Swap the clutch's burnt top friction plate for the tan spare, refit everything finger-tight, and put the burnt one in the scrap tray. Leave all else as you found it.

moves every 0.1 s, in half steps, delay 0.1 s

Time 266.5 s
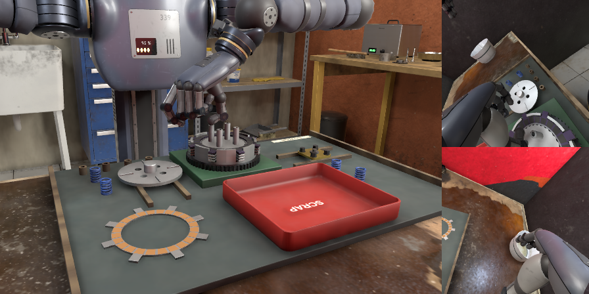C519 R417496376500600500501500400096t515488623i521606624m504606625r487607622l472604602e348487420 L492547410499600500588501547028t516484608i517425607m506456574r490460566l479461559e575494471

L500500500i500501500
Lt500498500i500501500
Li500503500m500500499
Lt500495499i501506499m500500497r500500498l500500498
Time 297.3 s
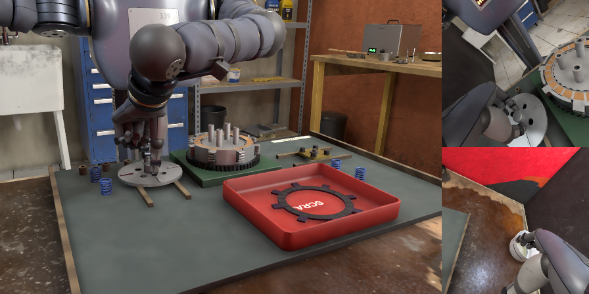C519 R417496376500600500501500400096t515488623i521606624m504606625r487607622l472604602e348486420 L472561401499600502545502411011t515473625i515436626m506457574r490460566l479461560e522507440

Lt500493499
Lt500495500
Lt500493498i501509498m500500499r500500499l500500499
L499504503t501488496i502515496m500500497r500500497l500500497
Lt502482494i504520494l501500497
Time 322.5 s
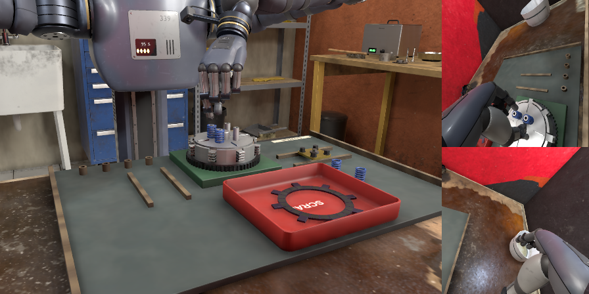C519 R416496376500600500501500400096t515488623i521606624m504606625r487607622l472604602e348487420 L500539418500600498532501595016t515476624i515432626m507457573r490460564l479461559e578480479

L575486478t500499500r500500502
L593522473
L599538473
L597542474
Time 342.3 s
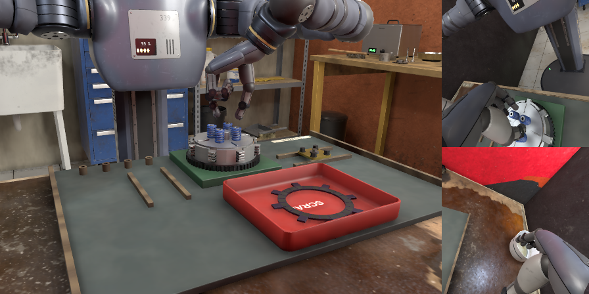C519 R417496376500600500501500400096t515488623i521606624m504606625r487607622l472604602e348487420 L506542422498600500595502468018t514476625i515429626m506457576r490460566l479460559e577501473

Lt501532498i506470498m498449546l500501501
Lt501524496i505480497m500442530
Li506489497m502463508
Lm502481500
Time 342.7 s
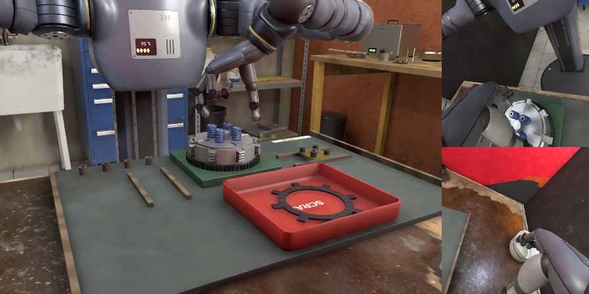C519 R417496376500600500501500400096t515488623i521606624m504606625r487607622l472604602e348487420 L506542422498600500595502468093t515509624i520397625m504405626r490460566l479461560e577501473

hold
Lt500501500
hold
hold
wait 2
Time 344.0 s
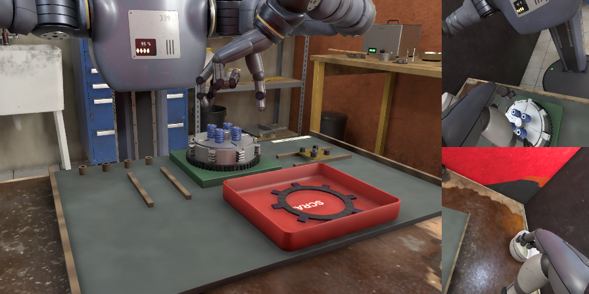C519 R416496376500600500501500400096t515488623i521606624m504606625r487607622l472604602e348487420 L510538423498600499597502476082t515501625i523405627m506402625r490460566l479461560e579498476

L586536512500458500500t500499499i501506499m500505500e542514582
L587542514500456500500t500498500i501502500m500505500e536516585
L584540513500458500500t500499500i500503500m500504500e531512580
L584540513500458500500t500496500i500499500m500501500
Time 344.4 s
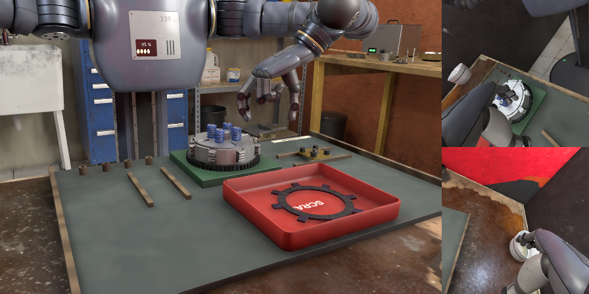C519 R417496376500600500501500400096t515488623i521606624m504606625r487607622l472604602e348487420 L529545426498600499600502508070t515495625i524411626m506410625r490460566l479461560e587500493

L586540512502456499500t500493500i500502500m500502500r500500498l500499498
L582540512502458499500t500501500i500499500r499500500l501500500
L564538510500468500500t500497500i500502500m500504500r500500499l500500499
L543534507500478500500t500503500m501500500r500500501l500500501
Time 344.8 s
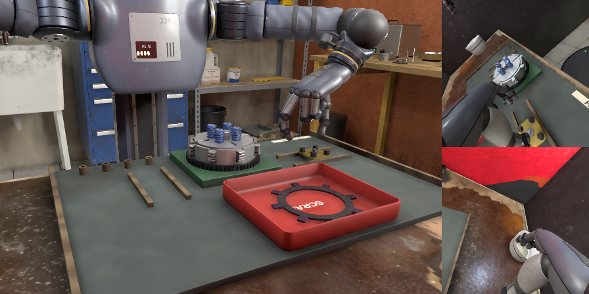C519 R417496376500600500501500400096t515488623i521606624m504606625r487607622l472604602e349487420 L547554428498600500592502538065t515491625i524411626m506412625r490460565l479461559e591503509

L522520502
L507506502499498498500
hold
hold
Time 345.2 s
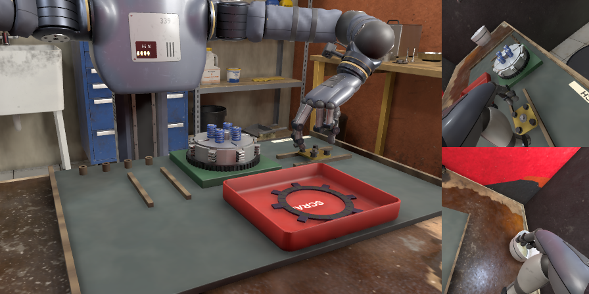C519 R417496376500600500501500400096t515488623i521606624m504606625r487607622l472604602e349487420 L551558429499600499589501545065t515493625i524413626m507412625r490460566l478461560e592504514

hold
hold
L499512498
L497526499
L497532499
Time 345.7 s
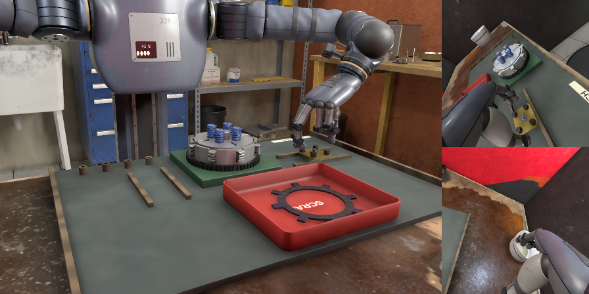C519 R417496376500600500501500400096t515488623i521606624m504606625r487607622l472604602e349487420 L551559429499600499589501545066t515493625i524413626m507412625r490460566l478461560e592505514

L499528498
L500516500500498500500
hold
hold
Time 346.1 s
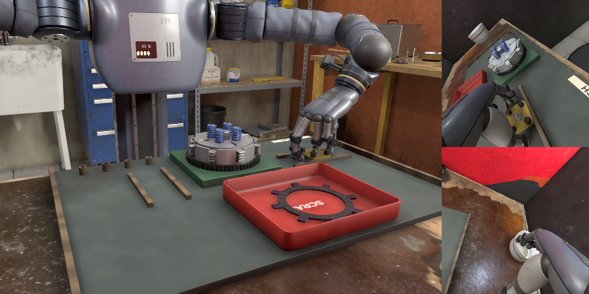C519 R417496376500600500501500400096t515488623i521606624m504606625r487607622l472604602e349487420 L551564429499600499589501545066t515493625i524413626m507412625r490460566l478461560e592507513

L500500500t500497500i500503500m500504500
Lt500496500m500505500
Li500503500
Lt500496500i500504500m500505500
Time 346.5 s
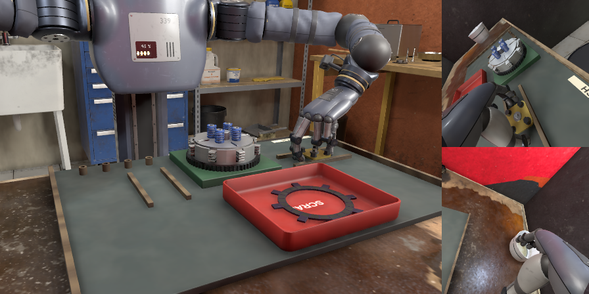C519 R417496376500600500501500400096t515488623i521606624m504606625r487607622l472604602e349487420 L551564429499600500589501545062t515492625i524415626m507415625r490460566l478461560e592507513

Lt500496500i500504500m500505500
Lt500496500i500504500m500505500
Lt500496500i500504500m500505500
Lt500496500i500505500m500505500
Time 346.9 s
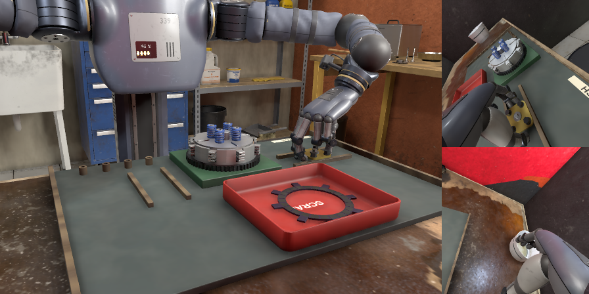C519 R417496376500600500501500400096t515488623i521606624m504606625r487607622l472604602e349487420 L551564429499600499589501545054t515489625i524419626m507421626r490460566l478461560e592507513

Lt500496500i500505500m499500500
Lt500501500i500506500m500499500
Lt500499500i500501500m500502500
Lt500493499i500503499m500505499r500500499l501500499
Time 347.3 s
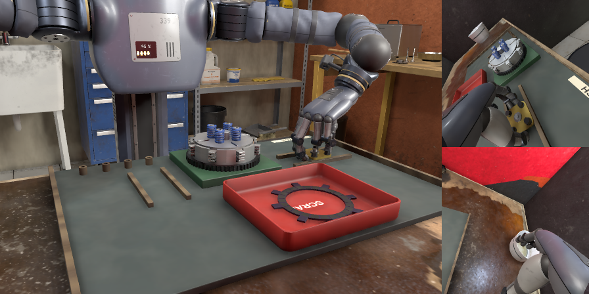C519 R417496376500600500501500400096t515488623i521606624m504606625r487607622l472604602e349487420 L551564429499600499589501545050t515488625i524423626m506422626r490460566l478461560e592507513

Lt501487498i499505498m500507498r500500497l501500497
Lt501484498i499507499m500508498
Li499507499r500500497
Lt501484498i500508499r500500497l501500498
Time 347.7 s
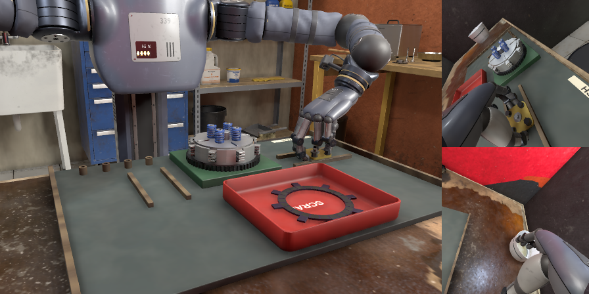C519 R417496376500600500501500400096t515488623i521606624m504606625r487607622l472604602e349487420 L551564429499600499589501545048t515487624i524424625m507425625r490460564l479461557e592507513

Ll501500498
Lm499508498r500500497l500500498
Li499507499r500500497l500500498
L500498500
L500484500r500499497l500499498
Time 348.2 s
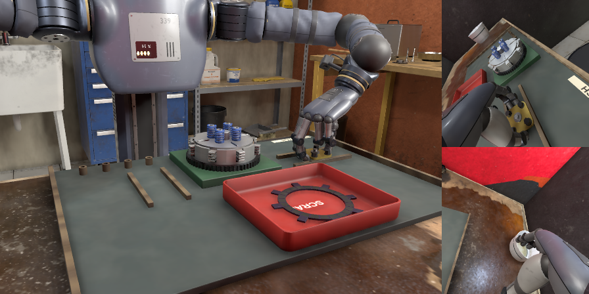C519 R417496376500600500501500400096t515488623i521606624m504606625r487607622l472604602e349487420 L551564429499600500589501545047t515487624i524425625m506425625r490460559l479461554e592507513

L498468501
L494458500500496500500
L488452496500488500500r499499499l500499499
L476448492500476500500
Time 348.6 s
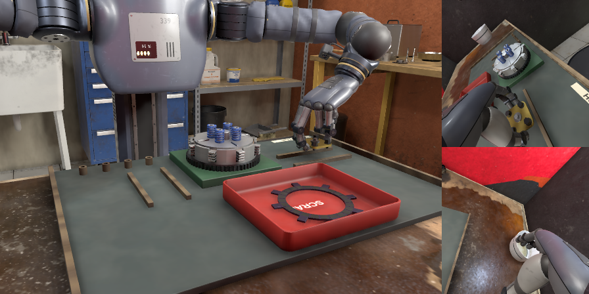C519 R417496376500600500501500400096t515488623i521606624m504606625r487607622l472604602e349487420 L550557429499600499588501548047t515487624i524425625m506425625r490459557l479460552e592505514

L462450489500462500500
L447460486500450500500r500499499l500499499e502474499
L440472484500442500500e498470490
L436478484501438502500e498478477
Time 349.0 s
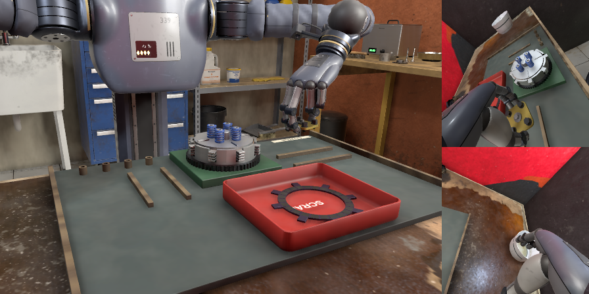C519 R417496376500600500501500400096t515488623i521606624m504606625r487607622l472604602e349487420 L541548426500600499569501572047t515487624i524425625m506425625r490458556l478458551e592501514

L436480484501438502500
L436482484500438500500
L433484483500436500500
L430480479500430500500
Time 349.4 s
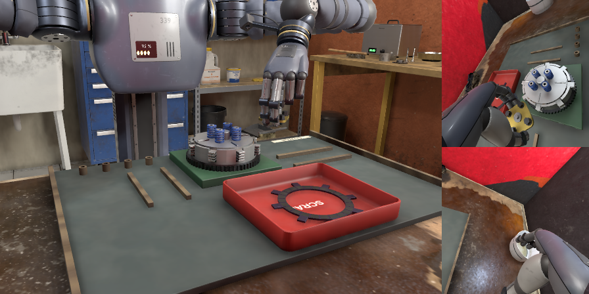C519 R417496376500600500501500400096t515488623i521606624m504606625r487607622l472604602e349487420 L526544422500600500529500596047t515487624i524425625m506425625r490458556l478458551e591496506

L428480478500426500500
L428482478498428501500
L430484479498432501500
L447500486500448500500
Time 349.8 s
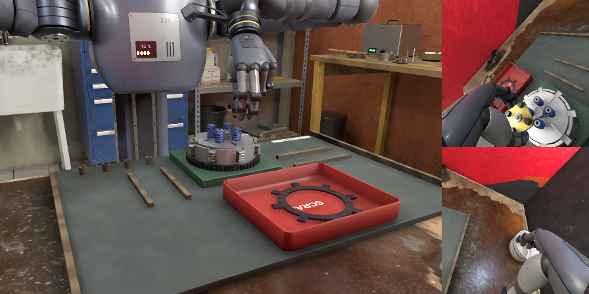C519 R417496376500600500501500400096t515488623i521606624m504606625r487607622l472604602e349487420 L511540418500600499476501597047t515487624i524425625m506425625r490458556l478458551e581491480

L469518492500466500500
L488520496500482500500
hold
hold
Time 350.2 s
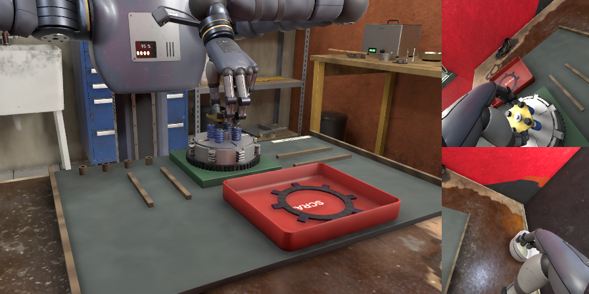C519 R417496376500600500501500400096t515488623i521606624m504606625r487607622l472604602e349487420 L505543416501600499455501589047t515487624i524425625m506425625r490458556l478458551e570491465

hold
L500506500499502503500
L500512500500504504500
L503514501
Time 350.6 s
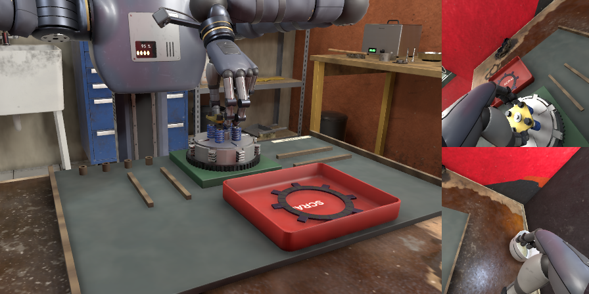C519 R416496376500600500501500400096t515488623i521606624m504606625r487607622l472604602e349487420 L504544416499600499456501590047t515487624i524425625m506425625r490458556l478458551e570492466

L503512501
L500510500
L498508501
hold
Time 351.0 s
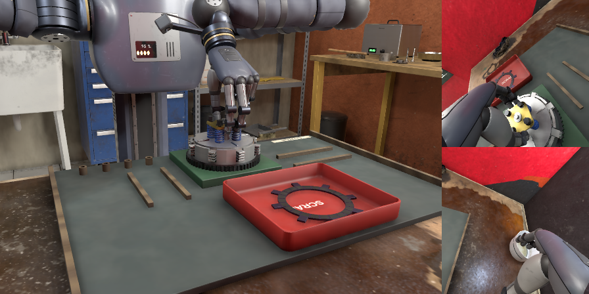C519 R417496376500600500501500400096t515488623i521606624m504606625r487607622l472604602e348487420 L505546416499600499456500590047t515487624i524425625m506425625r490458556l478458551e571494466

L500502500
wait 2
Lt500488499i499506499m500506499r500499500
Lt500496500i500502500m500502500
Lt500501500i500499500m500499500r500501500
Lt500502500i500498500m500498500r500501500
Lt500503500i500496500m500497500
Lt500504500i500496500m500496500
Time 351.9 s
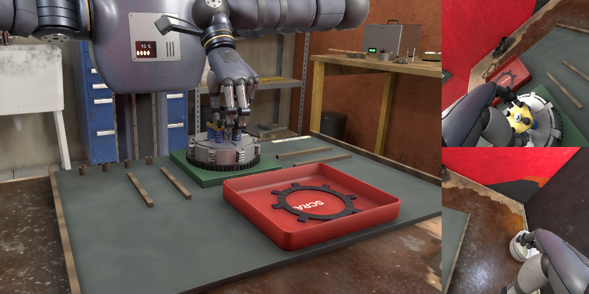C519 R417496376500600500501500400096t515488623i521606624m504606625r487607622l472604602e349487420 L505547416499600499456500590051t515489624i524423625m506424625r490458556l478458551e571494466

Lt500506500i500491500m500491500r500501502l501502502
Lt500503500r500501506l500501503
Lt500501500l501502506
Lt500499500l500501503
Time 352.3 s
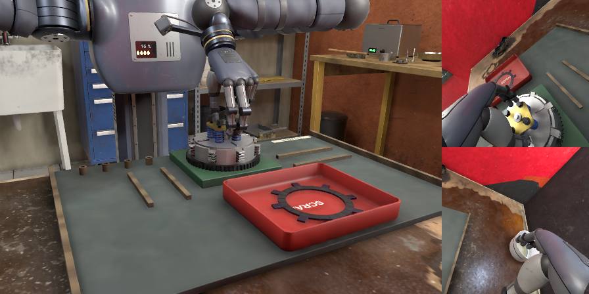C519 R417496376500600500501500400096t515488623i521606624m504606625r487607622l472604602e349487420 L505547416499600499456500590063t515494624i524415625m506416626r490459558l478459553e571494466

L501496502r500500502
L501484502r500500502l501501503
L500470500r500500502l501501503
L500462500r500500502
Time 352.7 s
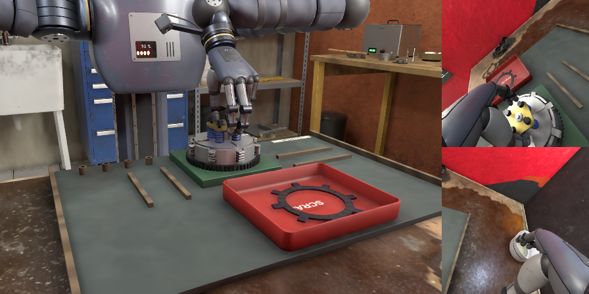C519 R417496376500600500501500400096t515488623i521606624m504606625r487607622l472604602e349487420 L505545416499600499456500590064t515493624i524414625m506414625r490460563l478461556e571493466

L500466500r500500502l500500502e500472504
L500478500r500500502e499480503
hold
hold
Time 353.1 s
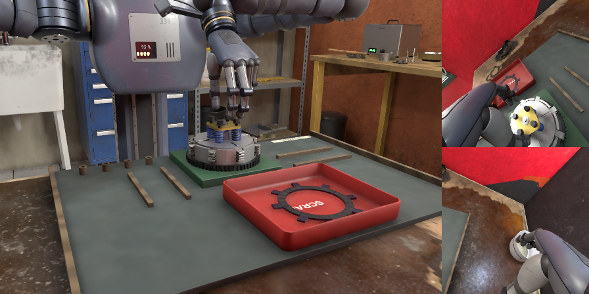C519 R417496376500600500501500400096t515488623i521606624m504606625r487607622l472604602e349488420 L505538416499600499456500590064t515493624i524414625m506414625r490460565l479461560e571489467

hold
hold
Lt500502500i499497500m500505498
Lt500508501i496491501m499519490
Lt500514500i494485500m499538470
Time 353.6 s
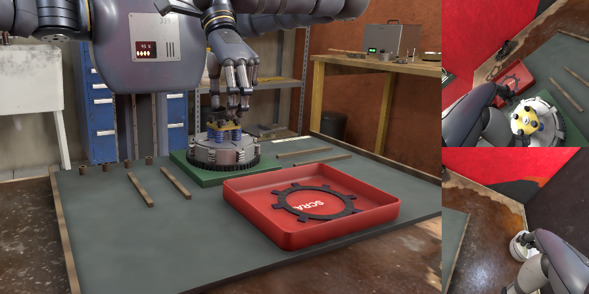C519 R417496376500600500501500400096t515488623i521606624m504606625r487607622l472604602e349487420 L505538416499600499456500590064t515493624i524414625m506414625r490460566l479461560e571489467

Lt501516499i494486499m500536455
Lt500512498i495490497m501522461
hold
Lm501501492
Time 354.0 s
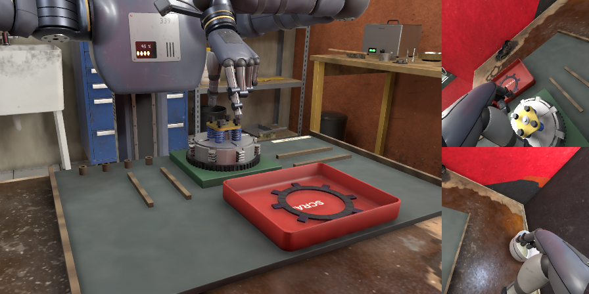C519 R417496376500600500501500400096t515488623i521606624m504606625r487607622l472604602e349487420 L505538416499600499456500590069t515510624i517397625m506455582r490460566l479461560e571489467

hold
L500496500500498500500t500496501i499504500
L502476499500494500500t500488501i499511500
L506460498500484500500t500487501i500510500
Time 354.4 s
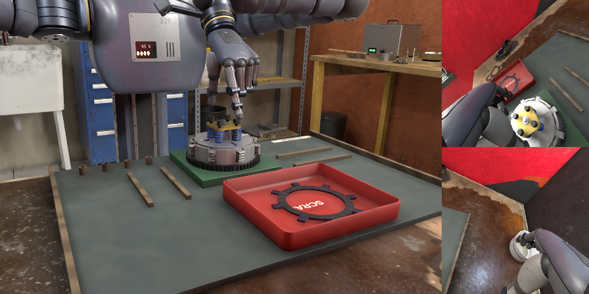C519 R417496376500600500501500400096t515488623i521606624m504606625r487607622l472604602e349487420 L505538416499600499456500590070t515512623i515398625m506456575r490460566l479461560e571489467

L513480495502460499500t500487500e476474481
L521512494502438499500t500488500i500508499e463454476
L521530494502436499500t500487500i500511500e457450476
L519530493501446497500t500487500i500512500e460460479
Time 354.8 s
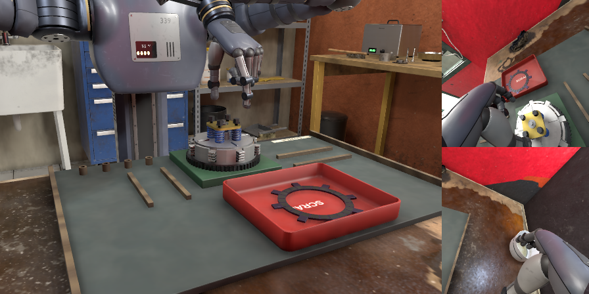C519 R417496376500600500501500400096t515488623i521606624m504606625r487607622l472604602e349487420 L507535415499600500432500574047t515496624i515411625m506456574r490460566l479461560e566482464

L511518496501468497500t500488500i500512500e476476488
Lt500490500i500512500
L501500502t500491500i500512500
L501500502500500500500t500492500i500512500
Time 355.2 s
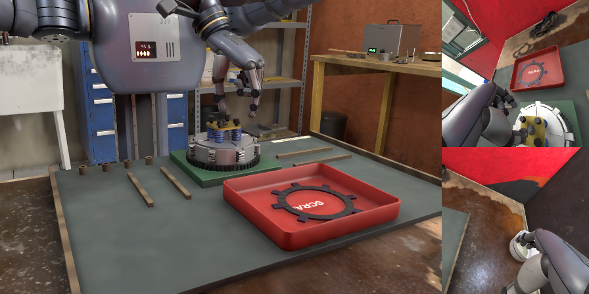C519 R416496376500600500501500400096t515488623i521606624m504606625r487607622l472604602e349487420 L510539414500600500416500554025t515481624i515427625m507457574r490460566l479461560e560476461

Lt500491500i500506500
Lt500499500
Lt500496499i501507498m500500499r500500499l500500499
Lt500496500i500502500m499500500r500501500
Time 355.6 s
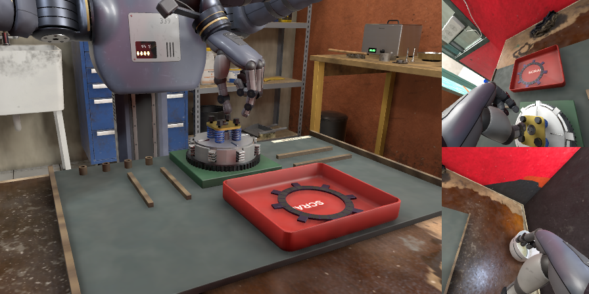C519 R417496376500600500501500400096t515488623i521606624m504606625r487607622l472604602e349487420 L510539414500600500415500553011t515473624i515436626m507457574r490460566l479461560e560476461

Lt501496499i501504499r500501500
Lt500501501i500498501m500500501r500500501
Lt500499500i500501500
Lt500494499i500505499m500500499r500499499
Lt500498500i500499500m500500499r499500500l500500501
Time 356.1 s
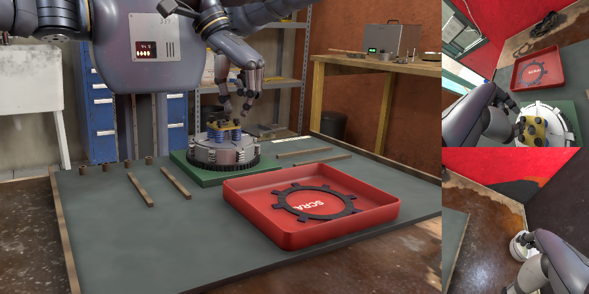C519 R417496376500600500501500400096t515488623i521606624m504606625r487607622l472604602e349487420 L510539414500600500416500554007t515470624i516440625m506457574r490460566l479461559e561476461

Lm499500500
L500500500500496500500t500502501m500500501e495496498
L500502500500480500500e481474494
L500502500500464500500i499499500r501500500e464456490
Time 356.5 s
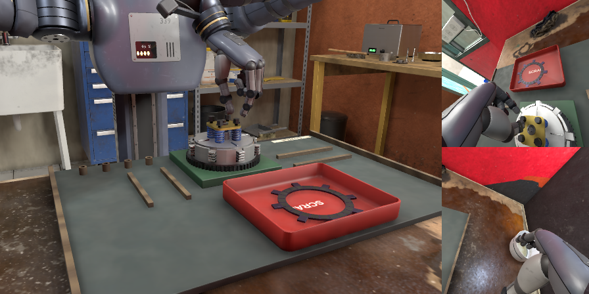C519 R417496376500600500501500400096t515488623i521606624m504606625r487607622l472604602e349487420 L510539414500600500415500553005t515468624i516439625m506456574r489460566l478461560e560476461

L500502500500460500500e458452490
L500506500500464500500e460462492
L500516500500476500500
L500520500500490500500
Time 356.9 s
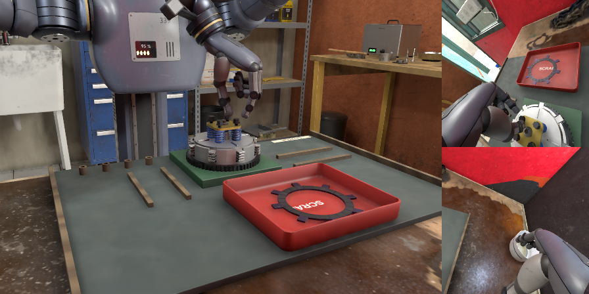C519 R416496376500600500501500400096t515488623i521606624m504606625r487607622l472604602e349487420 L510540414500600500404500528006t515468625i515439625m506456575r490460566l478461560e552467459

L503514501
L502504499
L500502500500500500500
Lt500494500i501504500
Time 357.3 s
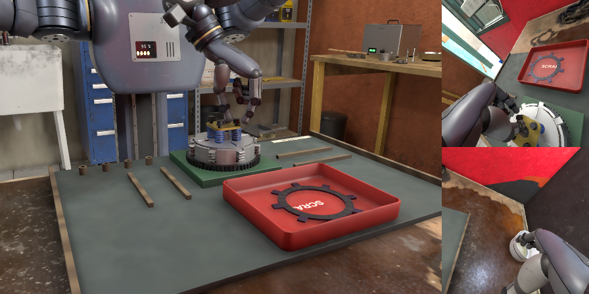C519 R417496376500600500501500400096t515488623i521606624m504606625r487607622l472604602e349487420 L510543414500600500403500523006t515468625i515439625m506456575r490460566l478461560e551468457

hold
Lt500494500i500504500
Lt500499499i500504500
hold
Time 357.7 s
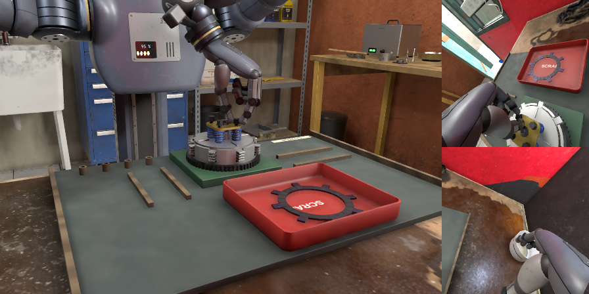C519 R416496376500600500501500400096t515488623i521606624m504606625r487607622l472604602e349487420 L510543414500600500403500523001t515465625i516442625m506456575r490460566l478461560e551468457

Lt501493498i501504499m500500499r500500499l501500499
Lt501487496i502509496m500500497r500500497l501500497
Lt501482495i502512495
Li502512495m500500497r500500497
Lt501484495m500500497r500500497l501500497
Lm500500497
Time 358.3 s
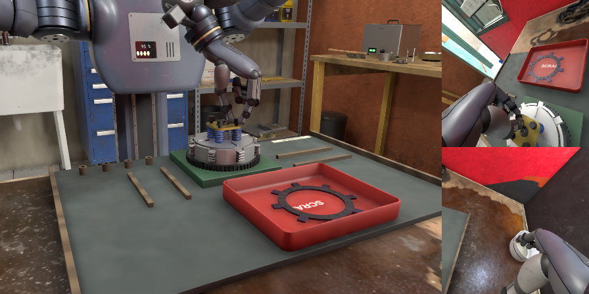C519 R416496376500600500501500400096t515488623i521606624m504606625r487607622l472604602e349487420 L510543414500600500403500523000t515463625i516444625m506456572r490460563l479461557e551468457

Lm500500497r500500497
Lm500500497r500500497l500500498
L502500499500512500500
L502500499500552500500m500500497r499499497l500499498e529490525
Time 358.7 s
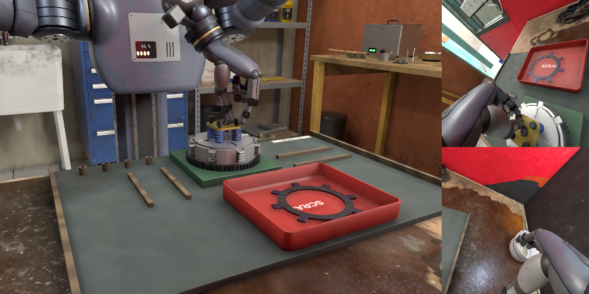C519 R416496376500600500501500400096t515488623i521606624m504606625r487607622l472604602e349487420 L510543414500600500403500524000t515463625i516444625m506456568r491460560l479461554e551468457

L502500499500590500500
L503500501500604500500m500500497l500499499e571498558
L502500499500606500500
L502500499500608500500m500499498r500499499l500499499e578516575
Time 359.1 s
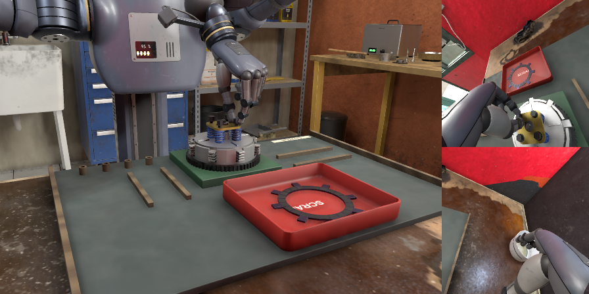C519 R416496376500600500501500400096t515488623i521606624m504606625r487607622l472604602e349487420 L510543414500600501437499578000t515464625i516444625m506456565r490459558l479460552e561467465

L502500499498606501500
L500500500498598501500e560524569
L502500499500592500500m500500499r500499499l500499499e538508556
L502500499501582502500
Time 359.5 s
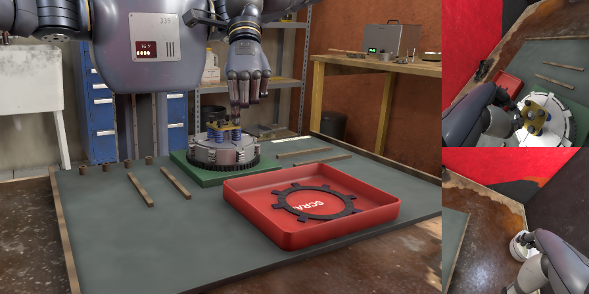C519 R417496376500600500501500400096t515488623i521606624m504606625r487607622l472604602e349487420 L510543415501600501508499600000t515463625i516444625m506455563r490459557l478459551e576471481

L500500500499572503500
L501500497499568503500
L501500497498568501500
L499500498498568501500e515558494
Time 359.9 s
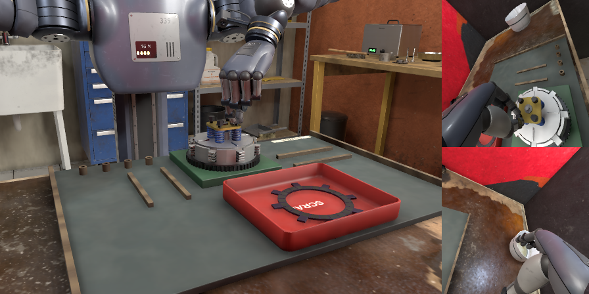C519 R417496376500600500501500400096t515488623i521606624m504606625r487607622l472604602e349487420 L510543415500600501559499581000t516463625i516443625m506455563r490458556l478458551e580474487

L499500498500568500500
L501500497501576502500
L499500498501588502500
L500500500500596500500e475540445
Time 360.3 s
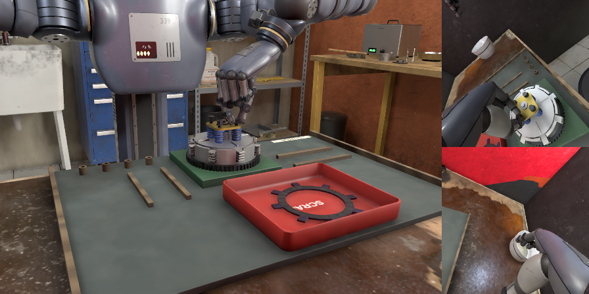C519 R417496376500600500501500400096t515488623i521606624m504606625r487607622l472604602e349488420 L510543415501600500593499537000t516463625i516443625m506455563r490458556l478458551e582486484

L499500498500602500500
L499500498501606502500e447520424
L500500500501606502500
L498500501502606499500
